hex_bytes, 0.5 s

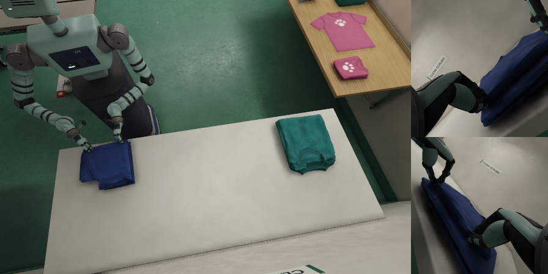R -694 1095 362, 34 85 -40, 56 -52 -64, 0, tips 18 28 105, 18 42 106, 3 40 106. L -518 1094 412, 15 81 -56, -21 58 78, 2, tips 10 -28 105, 18 -42 105, 3 -44 107. Base. Camera 1147, 0 93 37, 100 0 0

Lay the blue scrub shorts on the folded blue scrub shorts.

80A81A7B8800800800AA27B254693B831A808F07EC9DF8837F97EB7BA800800800B1F7B9ABD93C83358C8E87EF619883800800800
